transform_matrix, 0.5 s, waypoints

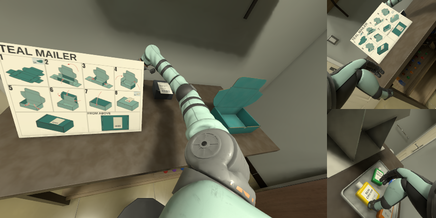R 611 -464 62, 0 0 -100, 63 78 0, 56, tips 13 5 105, 18 73 105, 4 74 106. L 441 180 98, 11 -12 -99, -64 76 -16, 44, tips 13 -11 105, 18 -68 105, 3 -68 106. Base. Head -54 35. Camera 186 -72 448, 30 -66 -69, -78 -58 22
right matrix: -0.780 0.626 -0.001 0.611 0.626 0.780 0.000 -0.464 0.001 -0.001 -1.000 0.062; gripper: 0.056; thumb: 0.013 0.005 0.105; index: 0.018 0.073 0.105; middle: 0.004 0.074 0.106
left matrix: -0.765 -0.636 0.106 0.441 -0.644 0.755 -0.120 0.180 -0.004 -0.160 -0.987 0.098; gripper: 0.044; thumb: 0.013 -0.011 0.105; index: 0.018 -0.068 0.105; middle: 0.003 -0.068 0.106
base: 0.000 0.000 0.000
head: -0.948 0.619

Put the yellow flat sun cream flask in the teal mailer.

right matrix: -0.784 0.620 0.000 0.612 0.620 0.784 -0.001 -0.464 0.000 -0.001 -1.000 0.019; gripper: 0.054; thumb: 0.013 0.006 0.105; index: 0.018 0.073 0.106; middle: 0.004 0.073 0.106
left matrix: -0.765 -0.636 0.105 0.441 -0.645 0.755 -0.120 0.180 -0.003 -0.159 -0.987 0.097; middle: 0.003 -0.067 0.106
head: -0.946 0.620
